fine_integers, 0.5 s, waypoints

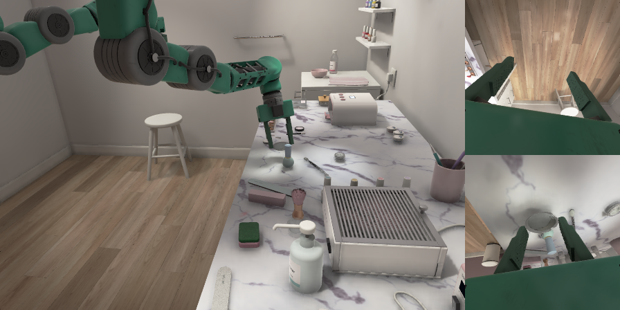R 439 -400 47, -27 -27 -93, 53 -84 9, 57. L 535 127 309, 0 0 -100, 0 100 0, 104. Base. Camera -554 -678 475, 83 38 -41, 39 -92 -6
43891,-39953,4688,27992,7805,-4964,5718,53474,12683,30936,-2,31396,5,10400,0,0,0

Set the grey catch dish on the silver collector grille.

47703,-47461,5711,29592,-1653,-3301,4951,53469,12685,30937,-5,31415,-2,10400,-1,4,-1
